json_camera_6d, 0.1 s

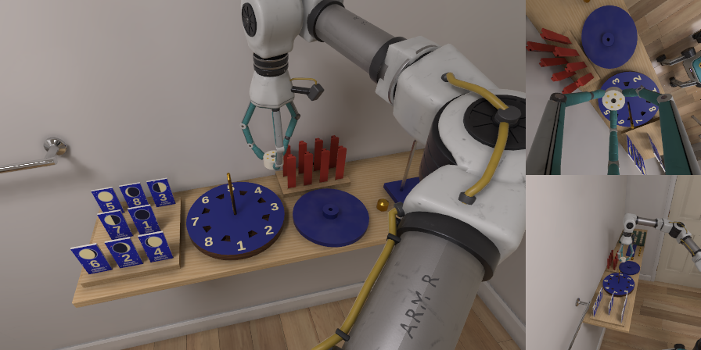R 23 -40 687, 5 71 70, -75 49 -44, 37, tips 0 -24 199, 22 13 199, -22 13 199. Base. Camera 592, -7 -77 -64
{"arm": {"position": [0.023, -0.040, 0.687], "rotation": [0.656, 0.509, -0.558, -0.754, 0.486, -0.443], "gripper": 0.037, "thumb": [0.000, -0.024, 0.199], "index": [0.022, 0.013, 0.199], "middle": [-0.022, 0.013, 0.199]}, "base": [0.000, 0.000, 0.000]}

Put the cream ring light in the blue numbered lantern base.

{"arm": {"position": [-0.045, -0.029, 0.685], "rotation": [0.661, 0.503, -0.556, -0.749, 0.484, -0.452], "gripper": 0.023, "thumb": [0.000, -0.011, 0.195], "index": [0.003, 0.003, 0.193], "middle": [-0.004, 0.003, 0.193]}, "base": [0.000, 0.000, 0.000]}
